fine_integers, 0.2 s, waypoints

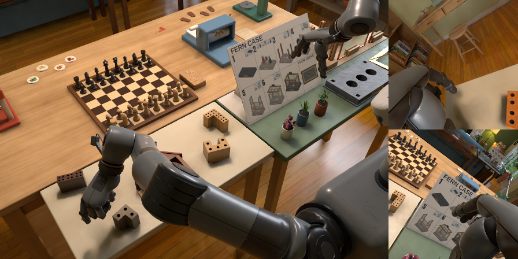R 462 -198 1138, 1 0 -100, 100 -8 1, 96, tips 17 -13 122, 29 106 123, 6 107 125, -18 107 121. L 511 494 891, 0 0 -100, 43 -90 0, 48, tips 17 -2 123, 28 -90 125, 6 -44 75, -13 -40 67. Base. Camera -105 571 1761, 60 -38 -71, -55 -84 -1
46209,-19755,113802,23107,21231,96,9600,1686,-1273,12193,2906,10599,12349,560,10702,12461,-1797,10681,12108,51073,49431,89059,30614,6916,-52,4823,1692,-217,12334,2751,-9012,12515,560,-4368,7534,-1309,-4013,6711,0,0,0

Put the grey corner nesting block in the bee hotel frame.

46174,-19745,113814,23107,21229,96,9600,1682,-1267,12195,2905,10593,12351,560,10697,12462,-1797,10676,12109,50964,49349,90343,30941,5445,-186,4882,1696,-212,12330,2756,-8962,12502,560,-4395,7574,-1310,-4013,6723,-9,-1,2
